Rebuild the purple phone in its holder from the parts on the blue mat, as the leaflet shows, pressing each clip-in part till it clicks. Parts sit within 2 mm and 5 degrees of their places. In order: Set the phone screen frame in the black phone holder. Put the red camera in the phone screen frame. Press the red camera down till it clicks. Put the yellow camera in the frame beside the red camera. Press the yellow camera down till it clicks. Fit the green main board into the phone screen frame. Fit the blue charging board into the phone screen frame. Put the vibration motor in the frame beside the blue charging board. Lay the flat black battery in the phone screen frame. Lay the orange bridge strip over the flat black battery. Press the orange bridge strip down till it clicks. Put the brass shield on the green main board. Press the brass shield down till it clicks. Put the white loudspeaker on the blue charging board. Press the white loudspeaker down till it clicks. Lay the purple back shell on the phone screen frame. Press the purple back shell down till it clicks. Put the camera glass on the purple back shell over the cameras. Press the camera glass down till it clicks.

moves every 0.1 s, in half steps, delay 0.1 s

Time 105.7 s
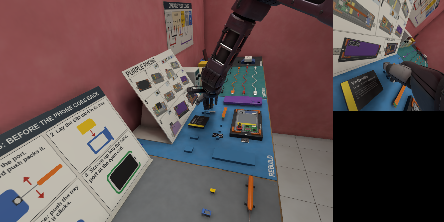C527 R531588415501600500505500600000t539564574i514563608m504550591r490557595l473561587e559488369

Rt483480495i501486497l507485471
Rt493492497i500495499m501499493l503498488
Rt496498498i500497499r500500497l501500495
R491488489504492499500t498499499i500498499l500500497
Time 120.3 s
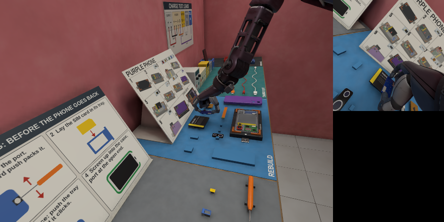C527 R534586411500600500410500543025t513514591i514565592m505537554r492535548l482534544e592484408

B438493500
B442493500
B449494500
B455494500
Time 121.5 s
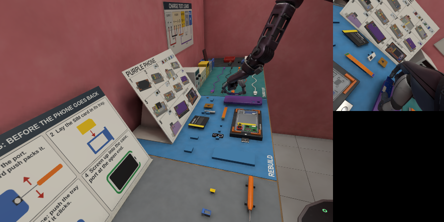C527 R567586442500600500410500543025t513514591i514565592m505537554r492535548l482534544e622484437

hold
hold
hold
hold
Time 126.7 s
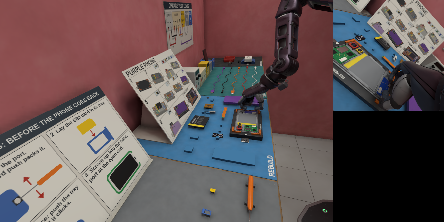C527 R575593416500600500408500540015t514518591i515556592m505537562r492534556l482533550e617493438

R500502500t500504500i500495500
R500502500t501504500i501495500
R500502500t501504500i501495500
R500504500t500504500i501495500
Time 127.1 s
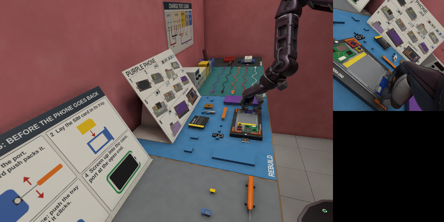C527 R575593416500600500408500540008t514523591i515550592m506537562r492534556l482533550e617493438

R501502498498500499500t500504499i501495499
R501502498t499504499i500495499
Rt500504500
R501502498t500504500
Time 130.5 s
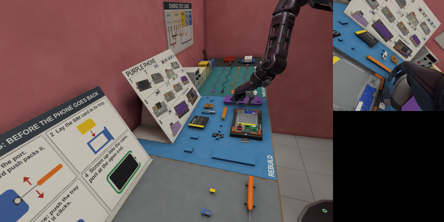C527 R569592428500600499419500559010t514523591i515556592m506537559r492534552l482533548e617491437

R445500599502544501500t500500499r500500502l500500501
R445502599500544500500t500501500i500499500m500500501
R445502599502546501500r500500502
R446504597502546501500r500500501
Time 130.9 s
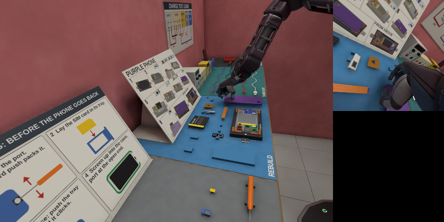C527 R556592451500600499445501584013t514522590i515557592m505537562r492534555l482533550e610496435

R449508594502546501500t500501500i499499499
R450512590502544501500
R462516568502538501500i500499500
R474520547502530501500
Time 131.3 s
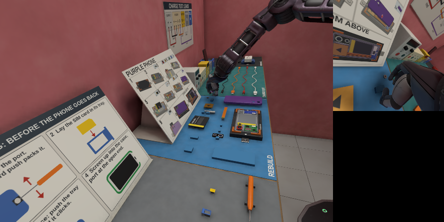C527 R547594468500600500470500595011t514523590i514556591m505537562r492534555l482533550e604505434

R490514522502518499500
hold
hold
hold
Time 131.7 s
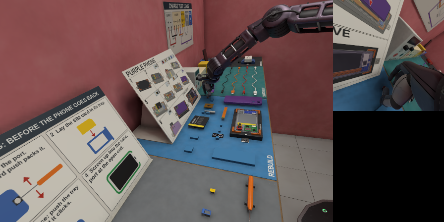C527 R543596475500600500485500599011t514523590i515556592m505537562r492534555l482533550e600514431

R501500498500500500500
hold
R503506497500502500500
R507514498500504500500
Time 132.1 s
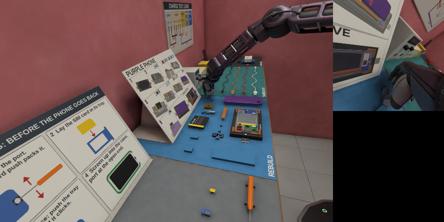C527 R543597475500600500484500599011t514523590i515556592m505537562r492534555l482533550e600514431

R507518498
R502516499
R501508496
R501502496
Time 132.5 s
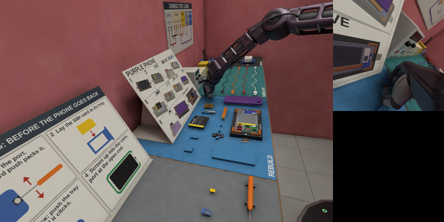C527 R544600475500600500486500599011t514523590i515556592m505537562r492534555l482533550e599516431

hold
hold
Rt500504500i500495500
hold
Ri500495500
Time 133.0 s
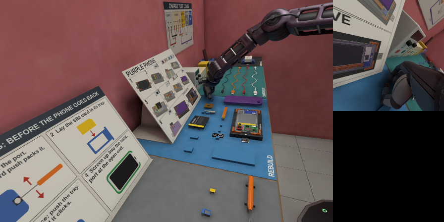C527 R544600474500600500486500599008t514525590i515554592m505537562r492534555l482533550e599517431

Rt500502500i501495500
Ri501495500
Rt500498500i501495500
Rt500496500i500494499
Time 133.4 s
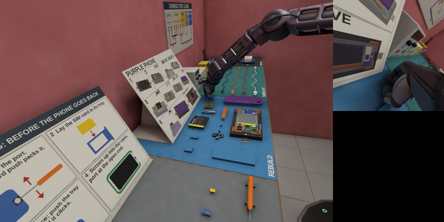C527 R544600474500600500486500599002t514527590i516548592m505537562r492534555l482533550e599517431

Rt500500499i500498499
Rt501505498i501497497m500500498r500500498l500500498
Rm500500497l501500498
R501496498i501496498r500500497
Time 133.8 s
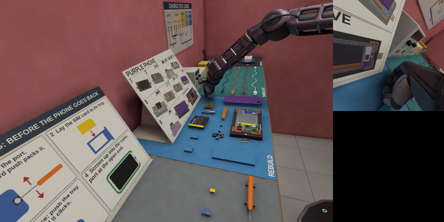C527 R544600474500600500486500599003t515526590i516546591m505537561r492534554l482533549e599517431

R501488498m500500497l501500498
R501480498m500500497r500500498
R503472497r500500498l500500498
R503474497m500500497r500500498l500500498
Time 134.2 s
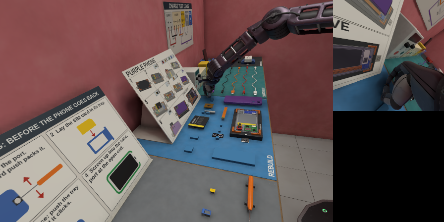C527 R544598474500600500486500599002t515526590i516546592m505537557r492534552l483533547e600515431

hold
Rr500501498l500501498
hold
hold
R507490481500488500500
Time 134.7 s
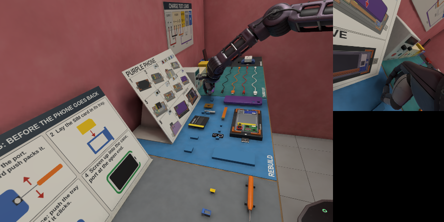C527 R544595474500600500486500599002t515526590i516546592m505537555r492534549l482534544e601513432

R515482463500474500500m500501499r499501499
R526478437500462500500
R534484416500456500500
R540488403500452500500
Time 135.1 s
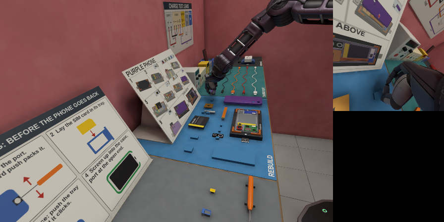C527 R547592466500600500468500595003t515526590i516546592m505538554r491535548l482534544e604505434

R541492399500452500500
R541494399498454499500
R541498399498454499500
R541500399498452499500
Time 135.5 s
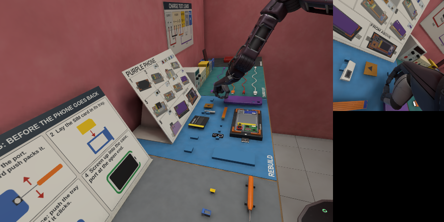C527 R555591446500600501439500579003t515526590i516546592m505538554r491535548l482534544e610494435

R539500399500452500500
R538504403500454500500
R533504414500458500500
R527508435498464499500
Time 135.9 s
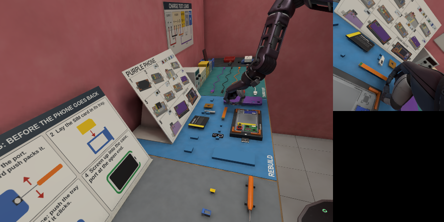C527 R564591425500600501415499552003t515526590i516546592m505538554r491535548l482534544e614492436

R517510453498470499500
R509508476498482499500
R503502490
hold
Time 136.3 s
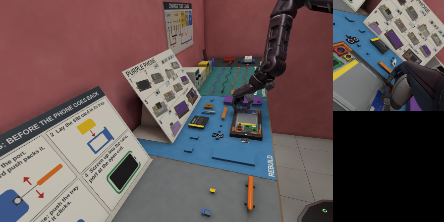C527 R566593419500600500408500539003t515526590i516546592m505538554r491535548l482534544e614493436

R501498498
hold
R501502498
R499508498502500501500
R499510498
R501508498
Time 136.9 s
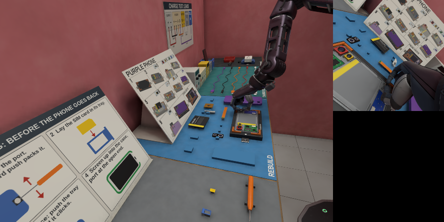C527 R566594419500600500408499540003t515526590i516546592m505538554r491535548l482534544e613494436

R501504498
R501502498
hold
hold
hold
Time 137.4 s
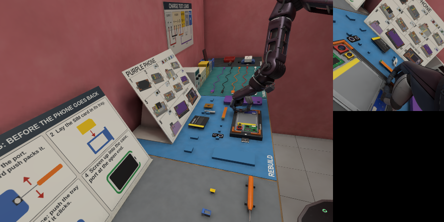C527 R566595419500600500408500540003t515526590i516546592m505538554r491535548l482534544e613495436

Rt500502499i500498499
Rt500499500i500499500
Rt500498500i500502500
Rt500496500i500505500
Rt500498500i499507500m500500502r500500501l500500501
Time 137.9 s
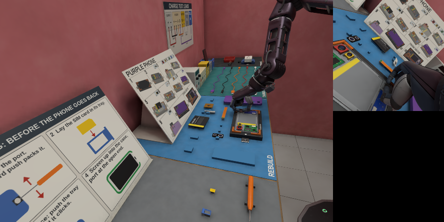C527 R566595419500600500408500540005t515525590i516547592m505538554r491535548l482534544e613495436

Rt500501500m500499504r500498503l500500502
R501498498i499503500m500500505r501497503l500499502
Rm500500505r501498503
R501488498m500500504r500500502l501498503
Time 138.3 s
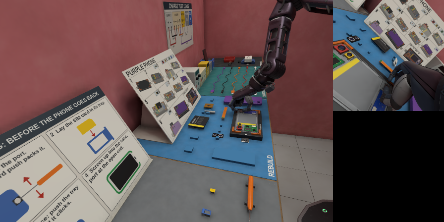C527 R566595419500600500408499540008t515525590i515553592m505537559r492533552l482533546e613495436

R501468498r500500502
R501462498r500501503l500500503
R501476498m500500501l500501502
hold
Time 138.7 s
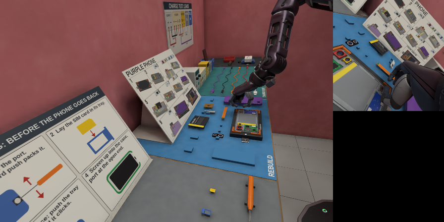C527 R566589419500600500408499540007t515525590i515553592m505537562r492534555l482533549e615490436

hold
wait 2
Rt500500501i499501501m500500501
Rt500494507i499508508m500500510
Rt500481514i500521513m499508527
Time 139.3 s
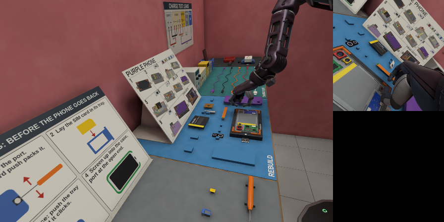C527 R566589419500600500408499540008t515525591i515554593m505537563r492534555l482533550e615490436

Rt500470513i504530511m499531540
Rt499472506i504524504m500549532
Rt498481499i505512500m501543516
Ri503505498m501527502
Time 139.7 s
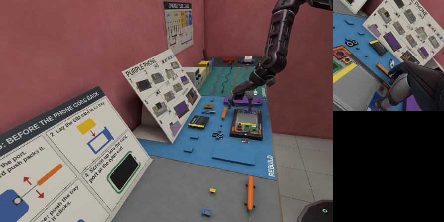C527 R566589419500600500408500540063t515498605i517584606m504563603r492534555l482533550e615490436

hold
hold
hold
R477492494500502500500t500506502i500497500m500495500
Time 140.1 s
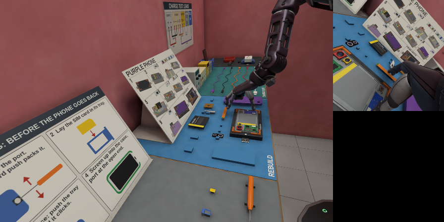C527 R566589419500600500408500540081t513490603i519586605m505589605r492534555l482533550e615490436

R449488490500504500500i500497500
R419490486500504500500m500495500
R399494482502504501500t500506501i501504499m500499500
R387498481501504502500t500509501i501503499m500498500r500500498l500500498
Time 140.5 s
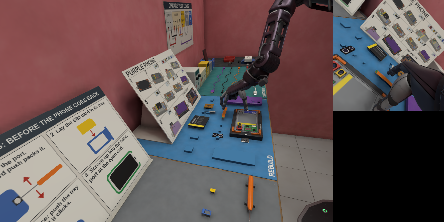C527 R557588417500600500409500541075t513495605i519580607m505584605r492534555l482533550e612492435

R385502480499506502500t499500500i501505499r499500500l500499500
R391506482499506502500t500502500i500502499m500496500l500500499
R397510482t500496499i500502499m501500500r500500501l500500501
R421516486501504502500t500501500i500503499m500499500
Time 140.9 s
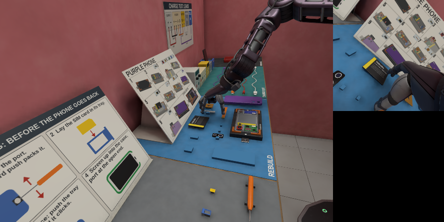C527 R534588414499600500411499545071t512499605i520582606m505582605r491534555l482532549e602504432

R446518491501504502500t500497499i500500499m500501500
R473512494i500503498
Ri500501499
Ri500504498
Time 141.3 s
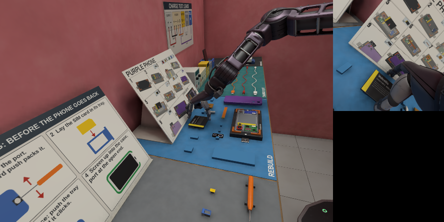C527 R522592412499600500412499547071t513497605i520580607m505582605r492534555l482533550e597516429

Ri500502499
Ri501504498
R502504499i500502499
R502514499
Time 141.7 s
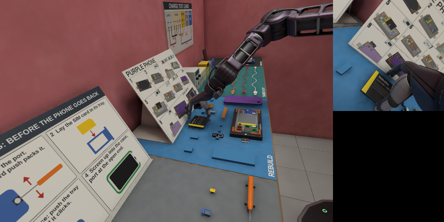C527 R522592412498600501412498547072t512496604i520579607m505582605r492534555l482533550e597516429

R502520499i500504498
R502520499
R502512499
R502506499
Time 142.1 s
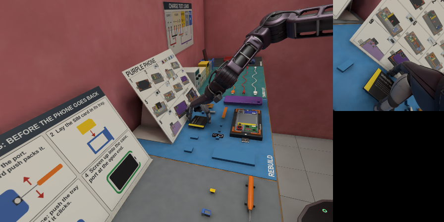C527 R522595412498600501412498547072t512496604i519579607m505582605r492534555l482533550e596518428

Ri501503499
Ri501504498
hold
Rt500506500i500504498m500495500
Ri500503498
Rt500506500i500503498m500495500
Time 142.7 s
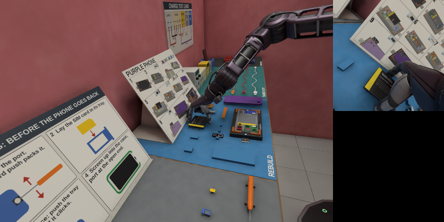C527 R522596412498600501412498547070t513497604i520579607m505581605r492534555l482533550e596518428

Rt500506500i500503498m500495500
Rt500506500i500504498m500495500
Rt500501500i500504498m501500500
Rt500504500i500506498m500498500
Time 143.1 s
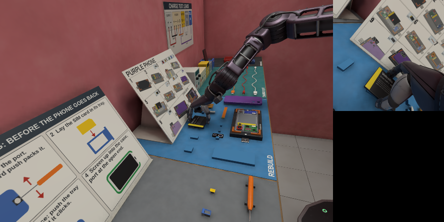C527 R522596412498600501412498547062t513503604i519579607m505577605r492534555l482533550e596518428

Rt500509500i500504499m500496500r500500498l500500498
Rt500511501i500503500m500494500l501500498
R501492498i500501500m500493500r500500497
R500484500t500508500l501501498
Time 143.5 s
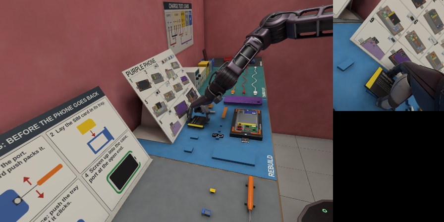C527 R522596412498600501412498547062t513505604i519582607m505578605r492534554l482533548e596518428

R500474500r500500498
R502470499m500492499r500500498l500500498
R502478499r500500498l500500498
hold
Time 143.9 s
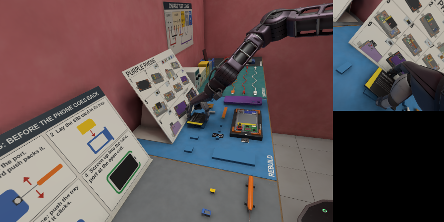C527 R522591412498600501412498547062t513506605i519582607m505578605r492534551l482533546e597515429

Rr500500498l500500498
hold
hold
R525490492t499508500r500501499l500501499
